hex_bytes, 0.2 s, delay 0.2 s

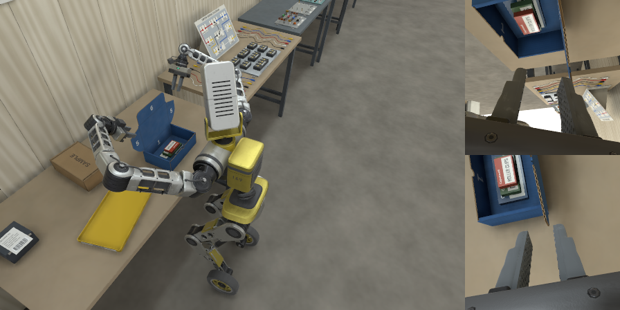R -278 936 1402, -24 83 -51, -90 0 43, 24. L -432 922 1021, 38 71 59, -66 -25 71, 34. Base. Camera 1199, 2 72 70, 100 -3 0

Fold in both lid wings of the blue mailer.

8018DF8E6800800800C7A81788590A7B47B76DCB0D800800800
